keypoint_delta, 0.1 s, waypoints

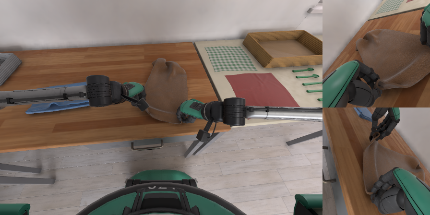R 96 452 231, -5 100 5, -71 -7 70, 0, tips 17 45 121, 21 59 125, 4 55 123, -13 55 122, -28 57 109. L -91 404 282, 1 100 4, -38 4 -92, 1, tips 16 -43 122, 23 -59 125, 4 -58 125, -13 -53 122, -27 -55 110. Base. Head 0 49. Camera 1267, 0 84 55, 100 0 0

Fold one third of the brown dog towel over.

R499502500502500500502501500t502523488i499484494m500496499r500499500l500500500 L501501499502499506498500497t503475486i498518493m500508497r500499500l500498500 B500500500 E499499
